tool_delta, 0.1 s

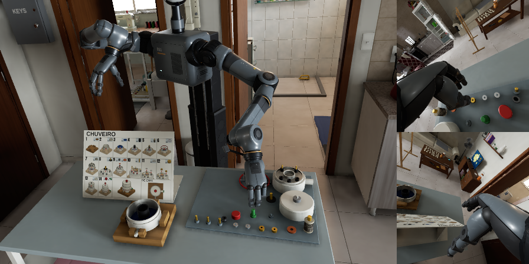R -410 426 1218, 0 100 0, -67 0 -74, 96, tips 17 -13 122, 29 106 123, 6 107 125, -18 107 121. L 125 733 825, -1 100 1, -7 -1 100, 27, tips 16 -25 124, 25 -68 125, 6 -68 125, -13 -40 66. Camera 1717, -4 48 88, 100 8 0

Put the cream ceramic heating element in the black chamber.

R500500500 L445490500501500489501t500500500i500500500m500500500r500500500
